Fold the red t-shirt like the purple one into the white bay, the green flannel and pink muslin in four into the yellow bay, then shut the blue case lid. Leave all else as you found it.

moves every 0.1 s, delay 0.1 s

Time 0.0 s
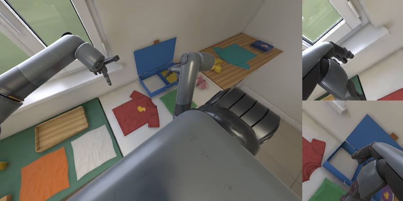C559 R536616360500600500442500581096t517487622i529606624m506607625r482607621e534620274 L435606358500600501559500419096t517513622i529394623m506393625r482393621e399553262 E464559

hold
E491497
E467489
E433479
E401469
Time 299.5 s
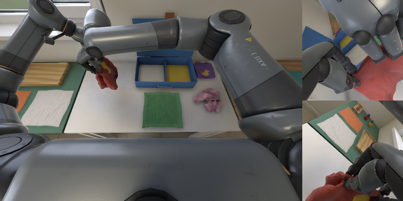C563 R433591340499599513400500498003t515533625i524552625m506552625r487550622e545538319 L433591366500599514400500498002t516465625i524447626m506446625r487453621e385563282 E500563

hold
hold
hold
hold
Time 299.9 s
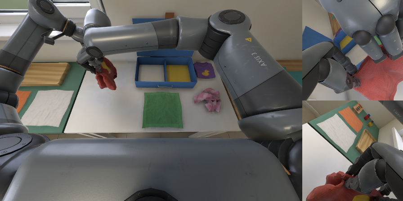C563 R433591340499599513400500498003t515533625i524552625m506552625r487550622e545538319 L433591366500599514400500498002t516465625i524447626m506446625r487453621e385563282 E500563

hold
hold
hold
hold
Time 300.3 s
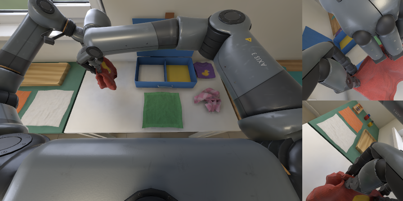C563 R433591340499599513400500498003t515533625i524552625m506552625r487550622e545538319 L433591366500599514400500498002t516465625i524447626m506446625r487453621e385563282 E500563

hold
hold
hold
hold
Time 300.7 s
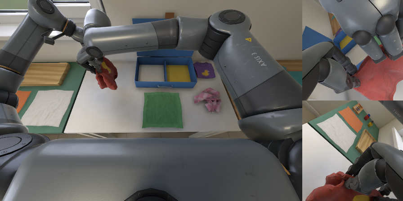C563 R433591340499599513400500498003t515533625i524552625m506552625r487550622e545538319 L433591366500599514400500498002t516465625i524447626m506446625r487453621e385563282 E500563

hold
R505498505501501499500 L505500506
R511498512 L511499513501501500500
R518498520501500499500 L518498520502501499500
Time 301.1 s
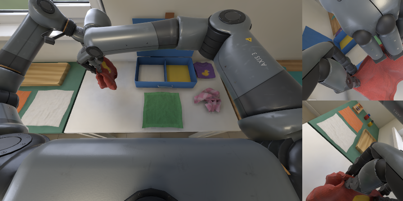C563 R434591341500599514400500498003t515533625i524552625m506552625r487550622e546538319 L434591367500599514400500498002t516465625i524447626m506446625r487453621e386563283 E500563

R523498524502500499500 L523498525502500499500
R525497525502500499500e515497501 L525498526502500499500
R525497523502500499500e517495500 L525498524502500499500
R526497521502501498500 L525498522503500499500
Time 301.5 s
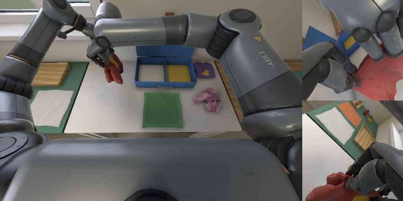C563 R443590351501599516400502498003t515533625i524552625m506552625r487550622e552538319 L443590377502599516400502499002t516465625i524447626m506446625r487453621e393564293 E500563

R527498519502501498500 L526498520503500498500
R528498518502500498500 L527499518503500498500
R528499516502500498500 L528499516
R528499513502501497500 L529499514502501498500
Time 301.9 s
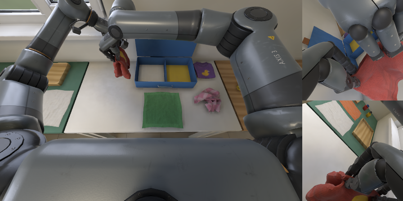C563 R455589360504598519400504499003t515533625i524552625m506552625r487550622e560537319 L454589386504598519400505499002t516465625i524447626m506446625r487453621e402563301 E500563

R529500511501501496500 L529500512502501496500
R530500510501501496500 L530500511502501496500
R531500510501501495500e517492496 L530500511502501496500
R533499510501501495500 L532500511503501495500
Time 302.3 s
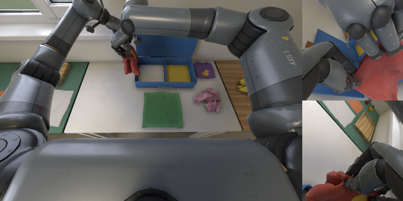C563 R468589366509597521400509500003t515533625i524552625m506552625r487550622e568537318 L467589392509597521400509500002t516465625i524447626m506446626r487453621e410563307 E500563

R533499509501501495500 L533501509502501495500
R533500508501502495500 L533501508502501495500
R534500507501502495500 L533501507502501495500
R534500505501501495500 L533501506502501495500
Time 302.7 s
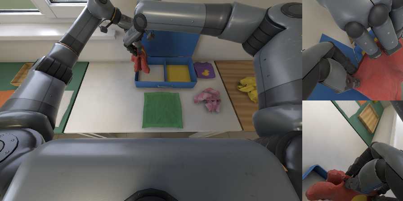C563 R482589370516596523401516502003t515533625i524552625m506552625r487550623e575534316 L482589396516596523401516502002t516465625i524447626m506446626r487453621e419564311 E500563

R533500503501501495500 L533501504502501495500
R532500501501501494500e517493492 L533501502502501495500
R533501501500502494500e516492492 L533501502501502495500
R533501500500502494500 L532501501501502494500
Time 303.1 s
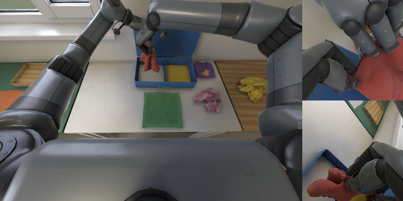C563 R498590372524594524403524504003t515533625i524552625m506552625r487551623e583533313 L497590398524594525403524504002t516465624i524447626m506446626r487453621e427566313 E500563

R534501500500502494500 L533502501501501494500
R534502500500502493500 L533503501500501494500
R533502500500501493500r501492496 L533502501500502493500
R533502499500501494500 L533503501501502493500
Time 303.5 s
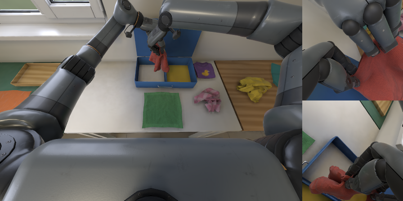C563 R513591373533592523406532507002t515533625i524552625m506552625r487551623e591531309 L512590398533591524406532507002t516465624i524447626m506445626r487453621e437567315 E500563

R533503500500502494500 L533504501501501494500
R532504500500502494500e511494491 L532505501501501495500
R531506500500502494500 L531507501501502495500
R530509500500502494500 L529510501501501494500
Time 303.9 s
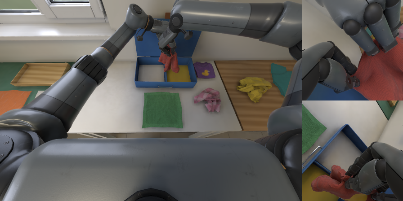C563 R528592373541588522409541508002t515533625i524552625m506552625r487549622e596530305 L527592399542588524409541509002t516465624i524447626m506445626r487453621e448566315 E500563

R529514499500501495500t506538483 L528514501500501495500
R523513499501501496500i498480491 L523514501500501496500
R517510499501501497500 L517510500
R509505499500501498500 L507506500501500499500
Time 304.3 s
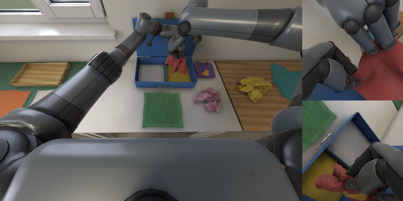C563 R540597373548585522412547510002t515533625i524551625m506552625r487549622e601531302 L540597399549584523413548511002t516464624i524446626m506445626r487453620e463563314 E500563

hold
hold
hold
L499500501
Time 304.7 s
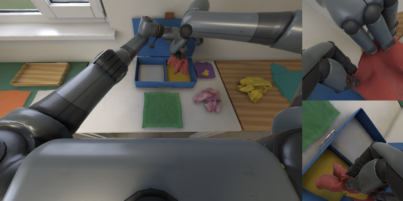C563 R542598373550584521413549510002t515532625i524551625m506551625r487549622e602531301 L542598399550584523413549511002t516464624i524446626m506445626r487453620e467561314 E500563

hold
hold
hold
hold
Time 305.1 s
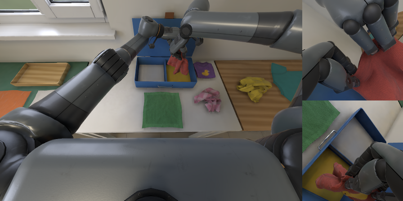C563 R542598373550584521413549510002t515532625i524551625m506551625r487549622e602531301 L542598399550584523413548511002t516464624i524446626m506445626r487453620e468560314 E500563

hold
hold
hold
hold
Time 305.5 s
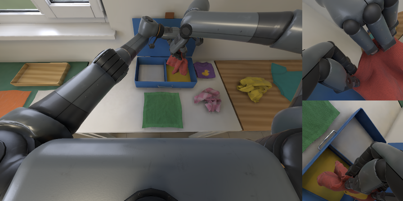C563 R542598373550584521413549510002t515532625i524551625m506551625r487549622e602531301 L542598399550584523413548511002t516464624i524446626m506445626r487453620e468560314 E500563

hold
hold
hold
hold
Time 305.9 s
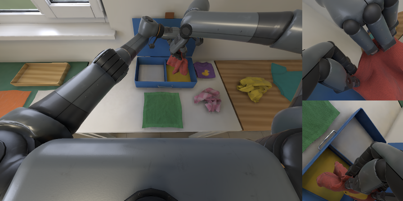C563 R542598373550584521413549510002t515532625i524551625m506551625r487549622e602531301 L542598399550584523413548511002t516464624i524446626m506445626r487453620e468560314 E500563

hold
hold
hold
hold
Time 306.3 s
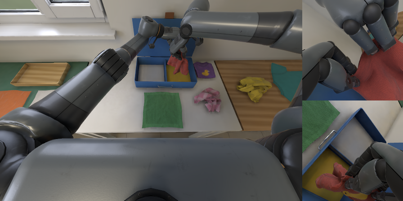C563 R542598373550584521413549510002t515532625i524551625m506551625r487549622e602531301 L542598399550584523413548511002t516464624i524446626m506445626r487453620e468560314 E500563

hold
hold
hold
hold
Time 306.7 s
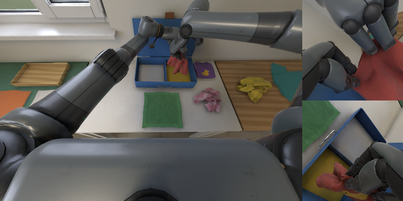C563 R542598373550584521413549510002t515532625i524551625m506551625r487549622e602531301 L542598399550584523413548511002t516464624i524446626m506445626r487453620e468560314 E500563

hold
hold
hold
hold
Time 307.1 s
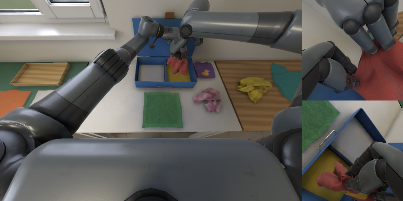C563 R542598373550584521413549510002t515532625i524551625m506551625r487549622e602531301 L542598399550584523413548511002t516464624i524446626m506445626r487453620e468560314 E500563

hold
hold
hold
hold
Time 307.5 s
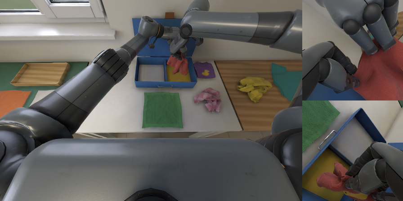C563 R542598373550584521413549510002t515532625i524551625m506551625r487549622e602531301 L542598399550584523413548511002t516464624i524446626m506445626r487453620e468560314 E500563

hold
L498499501
hold
Le498503499
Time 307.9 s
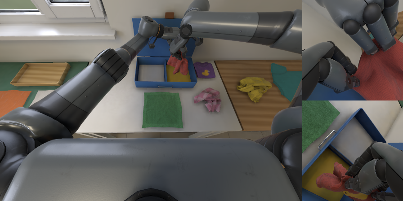C563 R542598373550584521413549510002t515532625i524551625m506551625r487549622e602531301 L542598399550584523413548511002t516464624i524446626m506445626r487453620e468560314 E500563

hold
Le493505500
L498499501
Le492503501
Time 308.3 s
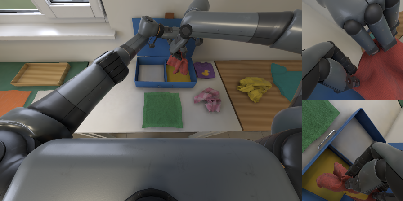C563 R542599373550584521413549510002t515532625i524551625m506551625r487549622e602531301 L542598399550584523413548511002t516464624i524446626m506445626r487453620e467561314 E500563

hold
Le489502503
hold
Le489498503
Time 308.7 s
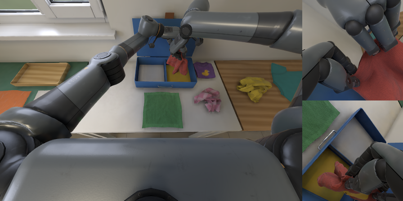C563 R542599373550584521413549510002t515532625i524551625m506551625r487549622e602531301 L542598399550584523413548511002t516464624i524446626m506445626r487453620e464562314 E500563

hold
L498501500e489495504
Le488492505
Le490491504
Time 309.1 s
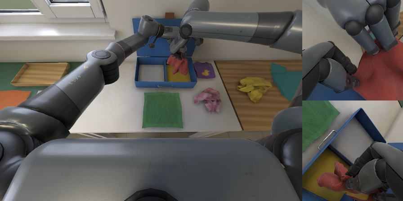C563 R542599373550584521413549510002t515532625i524551625m506551625r487549622e602531301 L542598399550584523413548511002t516464624i524446626m506445626r487453620e460561316 E500563

Le492491503
Le494489503
R501500499 L500501500
R504503498500500499500 L504504498500500499500e501498500
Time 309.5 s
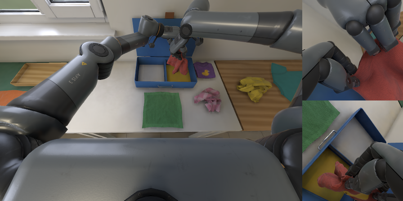C563 R542598373550584521413549510002t515532625i524551625m506551625r487549622e602531301 L542598399550584523413548511002t516464624i524446626m506445626r487453620e457556317 E500563

R508507496500501498500 L507508497500500498500
R508511496501501498500 L507514497500501498500
R506515497501501498500 L505518498500501498500
R503516498 L502518498e515516492
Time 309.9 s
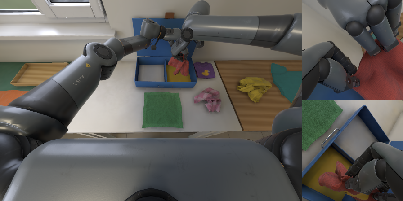C563 R545601372552583522414550511002t515532625i524551625m506551625r487549622e603532300 L545601398552582523414550512002t516464624i524446626m506445626r487453620e461559316 E500563

R501514499 L501515498e507506497
R499513499500500500500 L500514499e506500498
R497513499 L497514500e504497499
R496513500 L494514501e500497499
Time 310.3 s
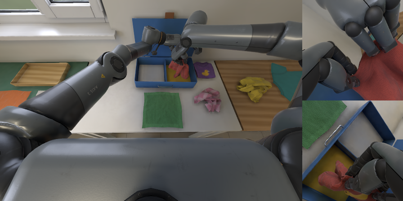C563 R546608371553582521415551511002t515532625i524551625m506551625r487549622e603534301 L547608397553582522415551512002t516464624i524446626m506445626r487453620e466563314 E500563

R491512500500500501500 L489513502500499501500e496498502
R484510501 L484512503e491499502
R479509502501500501500 L477511503500500502500e484497504
R474508501 L473509503e477494506
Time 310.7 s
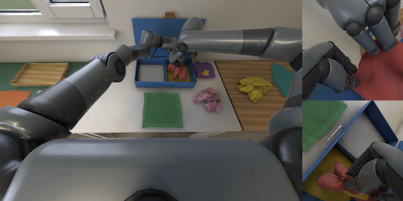C563 R543613372552583521415551511002t515532625i524551625m506551625r487549622e600537303 L542613398552582523414550512002t516464624i524446626m506445626r487453620e464562314 E500563

R473507501500500502500 L473507502500499501500e472492508
R474507501 L474507501500499501500e474494506
R475507500501500502500 L475506500500500501500e478497503
R477507499 L477508499500500502500e481500503
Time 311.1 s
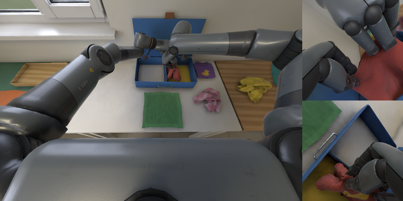C563 R532617373550584521414549510002t515532625i524551625m506551625r487549622e595540308 L532616399550583524413549511002t516464624i524446626m506445626r487453620e454559317 E500563

R478507498500499501500 L478508499
R478507499500499502500 L478507500500500501500
R478507499 L478507500500500501500
R479507498 L478508499499500502500
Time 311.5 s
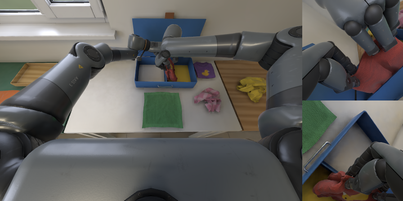C563 R523620373548585522412547510002t515532625i524551625m506551625r487549622e589543311 L522620399548584524413547511002t516464624i524446626m506445626r487453620e447558318 E500563

R479508498501500502500e487502507 L478508499499499502500
R479508499501500503500e487503506 L479508500500499502500
R478508499500500503500 L479508500500499503500
R479509499500499503500 L479509500500499503500
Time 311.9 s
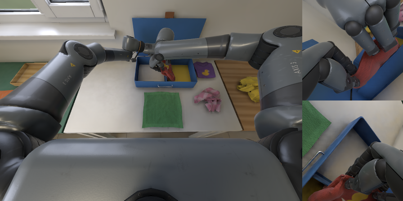C563 R514623372546586522411545510002t515532625i524551625m506551625r487549622e584544314 L513623398546586524411545510002t516464624i524446626m506445626r487453620e441557318 E500563

R479510498500499503500 L480511499500500503500
R479509499500499504500 L480510499500500503500
R479508499501499505500 L479509500500499504500
R479508498501499505500 L479508500500499505500
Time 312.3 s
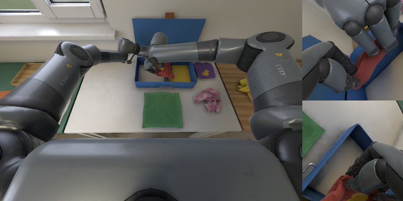C563 R505628372542588522409541508002t515532625i524551625m506551625r487549622e578549316 L505627398542587524409541509002t516464624i524446626m506445626r487453620e437557317 E500563

R479508498500499505500 L479507499500498506500
R479507499500499506500 L480507499500498506500
R482505499500499506500 L482505500500499505500
R486504499500499505500 L487504500499499504500
